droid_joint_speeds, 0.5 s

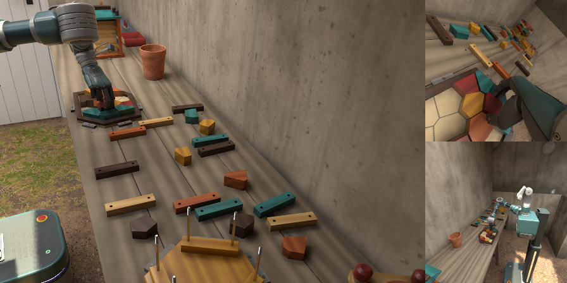R joints 105 32 -120 121 79 -101 164, 435 -142 57, 0 0 -100, 23 -97 0, 38, tips 15 17 124, 24 71 126, 6 69 125, -10 43 56, -22 42 51. Torso joints 672. Base. Camera 204 -1328 625, 43 73 -52, 88 -48 5

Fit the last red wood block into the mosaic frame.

[-0.01, 0.00, 0.00, 0.00, -0.01, 0.00, 0.00, 0.61, -0.001, -0.024, 0.003, 0.000, 0.013, 0.002, -0.001, 0.011, 0.003, 0.000, 0.000, 0.000, 0.000, 0.000, 0.000, 0.000, 0.000, 0.000, 0.000]
